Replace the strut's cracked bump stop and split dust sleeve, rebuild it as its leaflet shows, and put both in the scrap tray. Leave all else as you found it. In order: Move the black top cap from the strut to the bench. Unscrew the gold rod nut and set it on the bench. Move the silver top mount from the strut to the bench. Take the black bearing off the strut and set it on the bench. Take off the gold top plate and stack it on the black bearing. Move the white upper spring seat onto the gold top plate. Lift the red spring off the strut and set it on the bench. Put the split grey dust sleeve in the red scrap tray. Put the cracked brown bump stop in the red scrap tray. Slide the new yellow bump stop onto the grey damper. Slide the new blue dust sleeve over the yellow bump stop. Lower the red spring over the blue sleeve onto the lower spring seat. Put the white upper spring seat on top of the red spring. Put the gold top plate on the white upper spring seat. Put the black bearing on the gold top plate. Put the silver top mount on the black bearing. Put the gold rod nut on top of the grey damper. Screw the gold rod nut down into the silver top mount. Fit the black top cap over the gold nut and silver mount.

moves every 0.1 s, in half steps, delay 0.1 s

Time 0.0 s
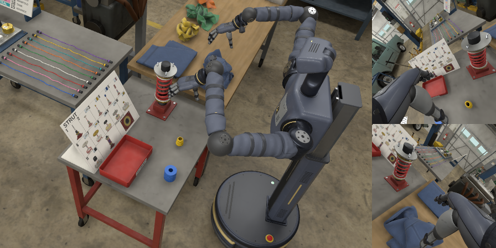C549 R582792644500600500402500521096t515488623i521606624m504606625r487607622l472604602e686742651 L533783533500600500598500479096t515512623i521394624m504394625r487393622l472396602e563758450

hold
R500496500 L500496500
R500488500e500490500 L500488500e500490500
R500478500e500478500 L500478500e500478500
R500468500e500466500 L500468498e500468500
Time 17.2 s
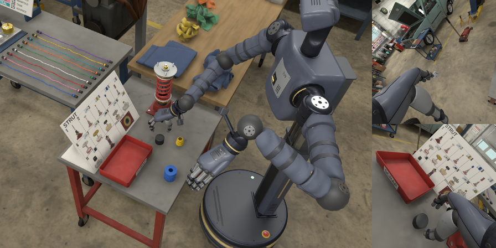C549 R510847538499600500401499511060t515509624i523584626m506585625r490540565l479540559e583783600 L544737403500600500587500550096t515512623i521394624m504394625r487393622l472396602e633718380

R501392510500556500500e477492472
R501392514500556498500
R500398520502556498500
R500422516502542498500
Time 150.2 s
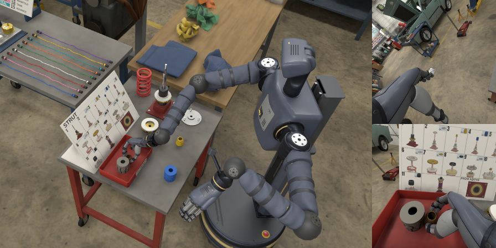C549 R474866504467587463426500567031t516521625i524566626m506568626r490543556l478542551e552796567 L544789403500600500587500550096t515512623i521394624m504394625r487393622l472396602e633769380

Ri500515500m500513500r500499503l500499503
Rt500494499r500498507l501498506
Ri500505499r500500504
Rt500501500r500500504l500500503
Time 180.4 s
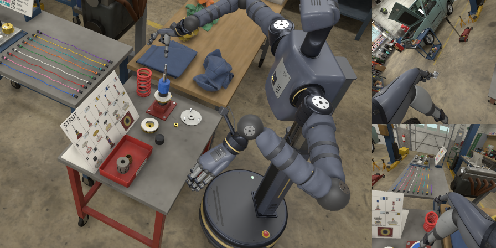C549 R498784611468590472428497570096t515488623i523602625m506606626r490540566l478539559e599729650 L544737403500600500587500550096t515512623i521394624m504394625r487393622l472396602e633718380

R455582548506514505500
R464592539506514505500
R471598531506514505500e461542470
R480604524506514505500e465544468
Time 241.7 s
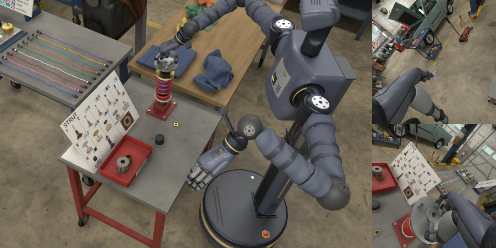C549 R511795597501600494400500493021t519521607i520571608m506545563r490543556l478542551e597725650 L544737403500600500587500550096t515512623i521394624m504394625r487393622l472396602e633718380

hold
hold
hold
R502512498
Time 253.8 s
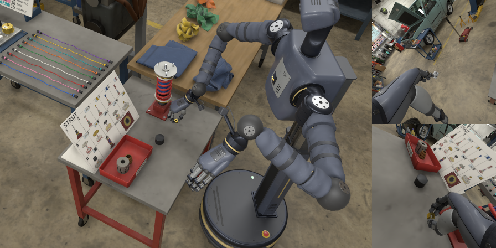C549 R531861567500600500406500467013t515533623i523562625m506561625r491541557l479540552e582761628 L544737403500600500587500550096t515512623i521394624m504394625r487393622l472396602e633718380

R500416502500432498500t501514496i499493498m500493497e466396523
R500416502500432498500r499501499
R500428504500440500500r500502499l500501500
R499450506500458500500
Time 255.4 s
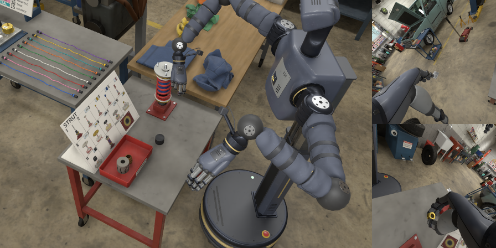C549 R531811573500600500518500402013t515533624i523562625m506561625r490543556l478542551e573715633 L544737403500600500587500550096t515512623i521394624m504394625r487393622l472396602e633718380

R489418529500428498500e493506493
R485422535500428498500e482498482
R476432544498426498500e471490469
R467444553498426498500e466486460
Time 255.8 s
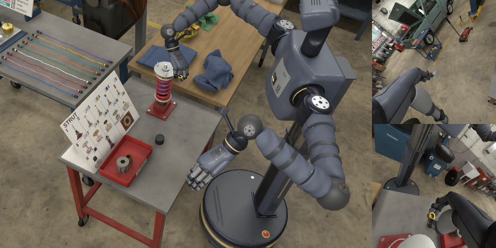C549 R528794580500600500566501425013t515533624i523562625m506561625r490543556l478542551e572716632 L544737403500600500587500550096t515512623i521394624m504394625r487393622l472396602e633718380

R456460558500426498500e459490450
R448474557500428500500
R441490548500430500500
R442500537500438498500
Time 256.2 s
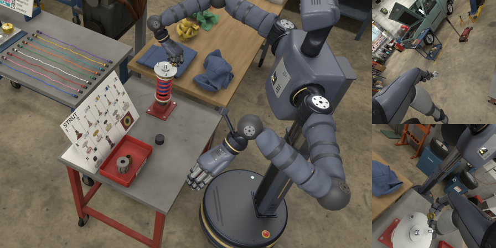C549 R519786593500600500595501470013t515533624i523562625m506561625r490543556l478542551e564714623 L544737403500600500587500550096t515512623i521394624m504394625r487393622l472396602e633717380

R460514518500456498500
R480524504498474500500
R494518499t500514496
R500506500500496502500
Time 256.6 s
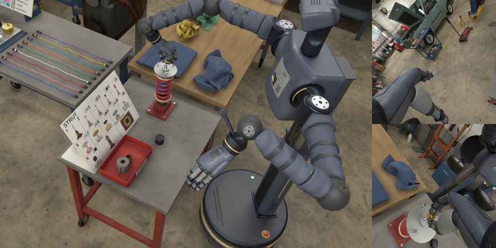C549 R511789597501600500600499497013t515533624i523562625m506561625r490543556l478542551e557717612 L544738403500600500587500550096t515512623i521394624m504394625r487393622l472396602e633718380

R500502500
Rt500511496i499494498m500494497
Rt500509497i499496498m500495498
hold
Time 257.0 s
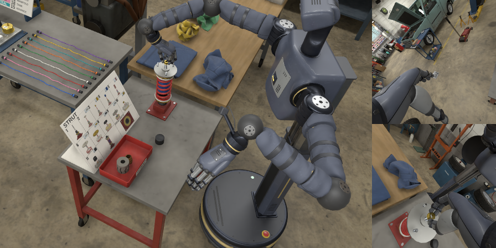C549 R511790597500600500600500498013t514533624i523561625m506561625r490543556l478542551e557717611 L544737403500600500587500550096t515512623i521394624m504394625r487393622l472396602e633718380

hold
Ri500496499
hold
hold
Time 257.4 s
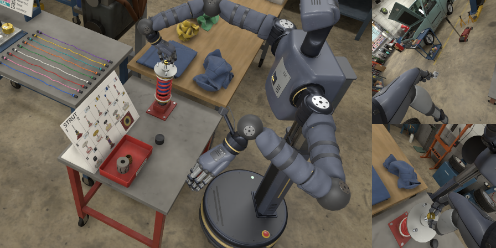C549 R511790597500600500600500498013t514533624i524562625m506561625r490543556l478542551e557717611 L544737403500600500587500550096t515512623i521394624m504394625r487393622l472396602e633718380

R500502498
R498504498
R498506498
R500508500
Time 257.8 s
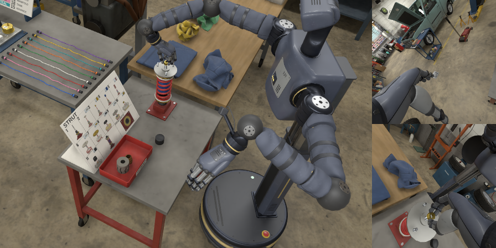C549 R511790597500600500600500498013t514533624i524561625m506561625r490543556l478542551e557718611 L544737403500600500587500550096t515512623i521394624m504394625r487393622l472396602e633718380

R502508500
R502508500
R500506500
R500504500
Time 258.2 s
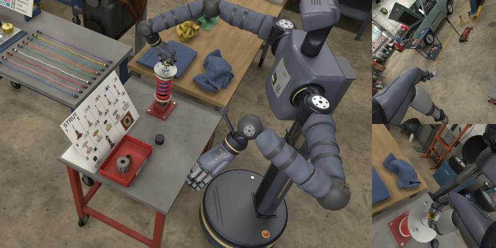C549 R511792597500600500600500498013t514533624i524561625m506561625r490543556l478542551e556719611 L544737403500600500587500550096t515512623i521394624m504394625r487393622l472396602e633718380

R500502500
hold
R500500500
Rt502509497
hold
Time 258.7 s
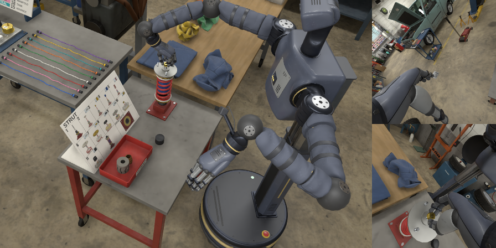C549 R511793597500600500600500498013t514533624i524561625m506561625r490543556l478542551e556719611 L544737403500600500587500550096t515512623i521394624m504394625r487393622l472396602e633718380

R500504500
R500510500
R500512500
R500510500500502500500
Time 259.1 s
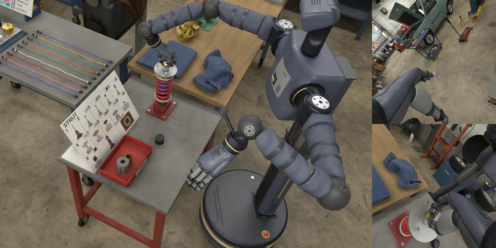C549 R511794596500600500600500498013t515533624i524562625m506561625r490543556l478542551e556720610 L544737403500600500587500550096t515512623i521394624m504394625r487393622l472396602e633718380

R500506500500520500500
R500502502500544500500
R502502502500570500500
R502502502500588500500t501511497i498495499m500494498
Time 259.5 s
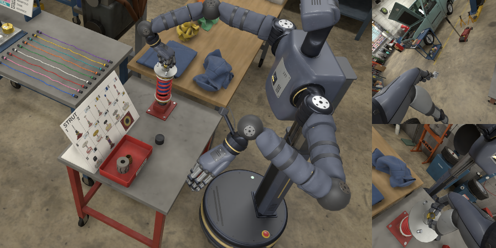C549 R511795596500600500597500476013t515533624i524561625m506561625r490543556l478542551e557721611 L544737403500600500587500550096t515512623i521394624m504394625r487393622l472396602e633718380

R500502500500596500500t501513496i498494498m500493497e537494558
R500500500500598500500t502515495m500492497
R500500500500600502500i499493498
R500500500500600502500i499494498
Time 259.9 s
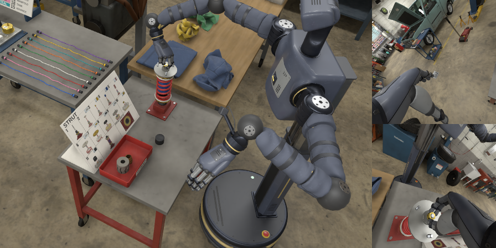C549 R511795597500600501556500417013t515533623i523561625m506561625r490543556l478542551e564721623 L544737403500600500587500550096t515512623i521394624m504394625r487393622l472396602e633718380

R500500500498600500500
R500500500498598500500t501513496m500493497
R500500500500598502500t501510497i499497499m500495498e569476553
R500500498500596502500t501511497i499496499
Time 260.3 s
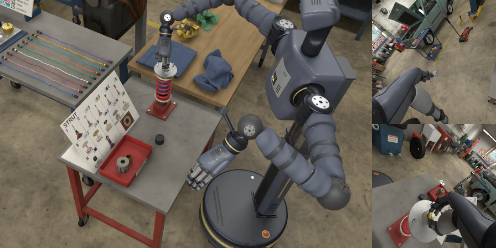C549 R511795597501600500485500401013t515533624i524561625m506561625r490543556l478542551e579718639 L544737403500600500587500550096t515512623i521394624m504394625r487393622l472396602e633718380

R500500498500580500500t501512496m500494497e551484531
R498500498500558500500t502514496i499495499m500493497e532498519
R498500498500530500500t503515495i499495498
R498500500
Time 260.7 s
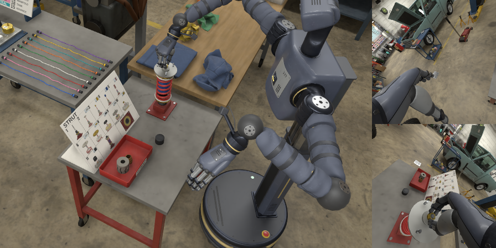C549 R511795597500600500437500422013t514532624i524560625m507561625r490543556l478542551e590715646 L544737403500600500587500550096t515512623i521394624m504394625r487393622l472396602e633718380

hold
R498500498500500500500
Rt502512497i499496499m499494498
Rt501504499i500499500m500498499
R498500500500496500500t500499500i500501500m500501500
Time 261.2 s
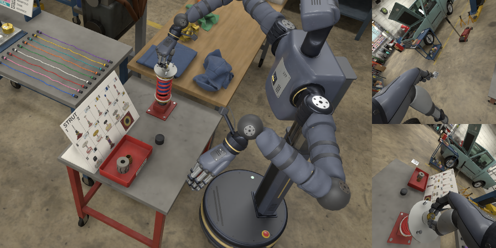C549 R511795597500600500436500423013t514532624i524560625m506561625r490543556l478542551e590715646 L544737403500600500587500550096t515512623i521394624m504394625r487393622l472396602e633718380

R498500500502476500500t500498500i500502500m501503500
R498502500502454500500t500497500i500504500m500504500
R498502500500428500500t500497500i500504500m500504500
R498500500498406500500m500503500
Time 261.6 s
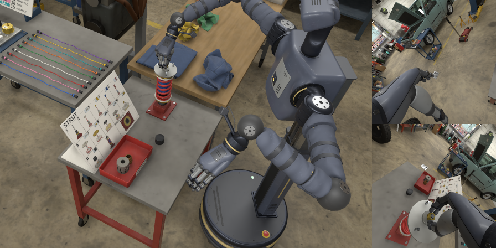C549 R511795597500600501456501410020t514529624i524563625m507564625r490543556l478542551e588717645 L544737403500600500587500550096t515512623i521394624m504394625r487393622l472396602e633718380

R500500500498394500500t500498500i500502500m500503500r500498502l500499502
R500500500500392500500i500502500r500497504l500498504
R500500500502390498500t501498500r500498506l501497504
R500500500502390498500i500502500r500499504l501499505
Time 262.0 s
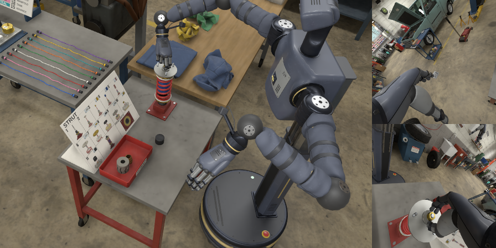C549 R511795597499600500533500406025t514527624i524566625m507568625r490541559l478540554e574722635 L544737403500600500587500550096t515512623i521394624m504394625r487393622l472396602e633718380

R500500500502390498500i500501501
R500500500502390500500i500501501r500500502l500500503
R502500500502390500500r500500502
R502498502502392500500r500500502l500500502
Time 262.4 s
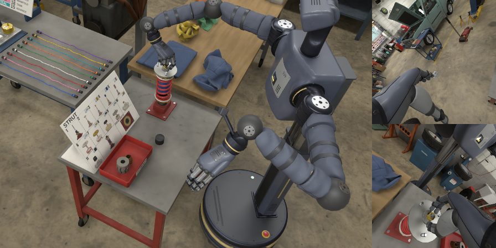C549 R511795596499600499592500461027t515526624i524568626m507568625r490540563l478539558e560724617 L544737403500600500587500550096t515512623i521394624m504394625r487393622l472396602e633718380

R500498502504392500500r500500502e477476464
R500498504504390500500r500500502
R500498504502390500500r500500502
R500500502502390500500
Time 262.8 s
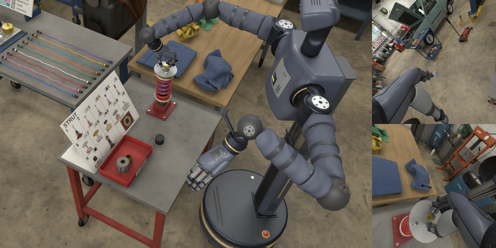C549 R511795597500600499591500541027t515526624i524568626m507568625r490540565l478539559e556720610 L544737403500600500587500550096t515512623i521394624m504394625r487393622l472396602e633718380

R500500502502390500500
R500500502500392500500
R500500500500392500500
R502500500500392500500
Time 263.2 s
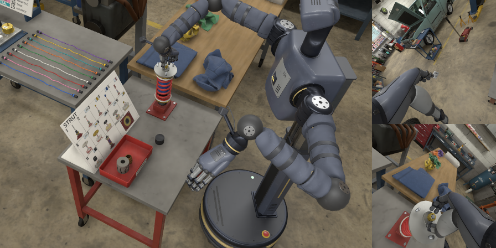C549 R511795597500600500532500595027t515526624i524568626m507568625r490540566l478540560e559713615 L544737403500600500587500550096t515512623i521394624m504394625r487393622l472396602e633718380

R502500500500392500500e544496563
R502500500500392500500e557510574
R500500502500394500500e567514577
R500500502498394500500e577520578
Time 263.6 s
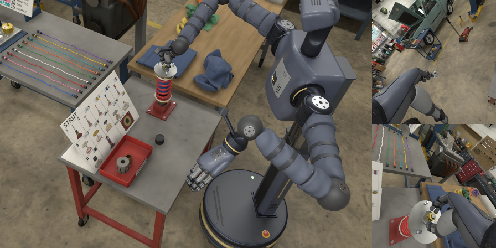C549 R511796597501600500452500588027t515526624i524568626m507568625r490540566l478540560e568711628 L544738403500600500587500550096t515512623i521394624m504394625r487393622l472396602e633718380

R500498502498392502500
R500500502500394502500
R500500502500412502500e566520545
R500498502498436502500
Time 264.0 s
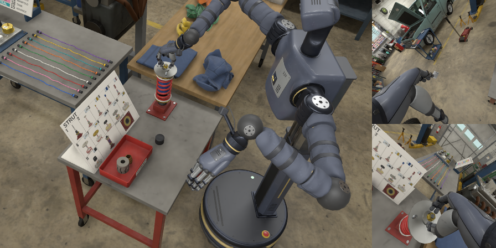C549 R511795597501600501404500527027t515526624i524568626m507568625r490540566l478540560e584714643 L544737403500600500587500550096t515512623i521394624m504394625r487393622l472396602e633718380

R498500504498466500500
hold
hold
hold
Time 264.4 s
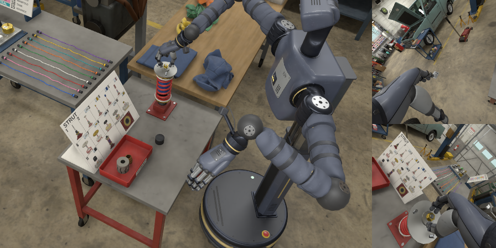C549 R511795597500600501400500505027t515526624i524568626m507568625r490540566l478540560e591716647 L544737403500600500587500550096t515512623i521394624m504394625r487393622l472396602e633718380

R502500500t500502501i500496500m499498501
Rt500509501i500494500m499496501
Rt500504500i500494499m500496500
R500500500500504500500t500506500i500494500m500494500
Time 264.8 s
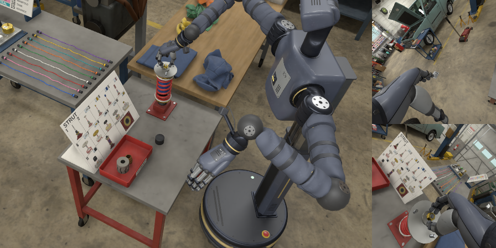C549 R511795597500600500400500505020t515530625i524564626m506565626r490540566l478540560e591716647 L544737403500600500587500550096t515512623i521394624m504394625r487393622l472396602e633718380

R498500500500522500500t500503499i500499500m500499500
R498500500500544500500t500508498i499497499m500498499r500500499l501500499
R500500500500572500500t501510497m500498498r500500497l501500497
R498500502500596500500t501510497i499496498m500497498
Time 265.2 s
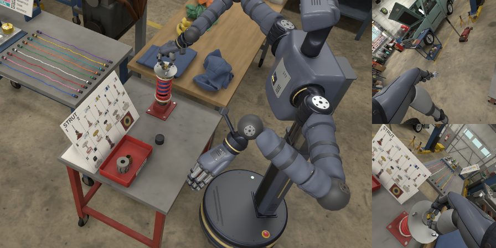C549 R511795597500600500404501529015t514532624i524562625m506562625r490540565l479540559e588717645 L544737403500600500587500550096t515512623i521394624m504394625r487393622l472396602e633718380

R498500500502606500500t502511497i499494498m500497499r500500497
R496500500502608500500t504512496i499494498m500497499r500500497l501500498
R496500500502606500500t505514496i499494498l501500498
R496500500502606498500t506516495i499494498m500497499r500500497l500500498
